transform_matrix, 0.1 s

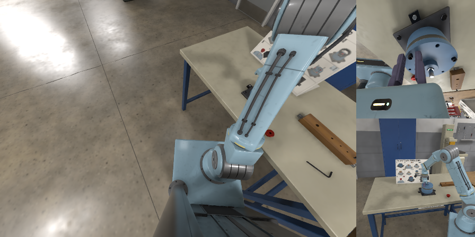R 466 -222 961, 1 1 -100, 35 -94 0, 22. Camera 1 188 1428, 43 3 -90, 6 -100 0
matrix: 0.938 0.346 0.010 0.466 0.346 -0.938 0.007 -0.222 0.012 -0.003 -1.000 0.961; gripper: 0.022

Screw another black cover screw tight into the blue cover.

matrix: 0.651 0.759 0.012 0.470 0.759 -0.651 0.003 -0.219 0.010 0.007 -1.000 0.961
